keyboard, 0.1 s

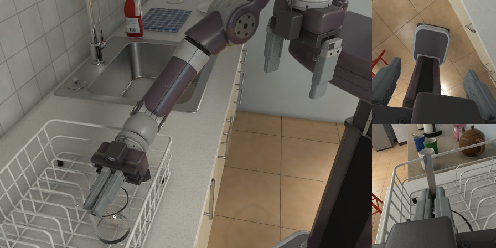R -162 477 406, -35 23 -91, -93 0 36, 8. L 180 278 515, 0 100 0, -53 0 85, 94. Camera 616, 0 59 81, 100 0 0

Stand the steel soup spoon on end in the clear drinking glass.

R> z30
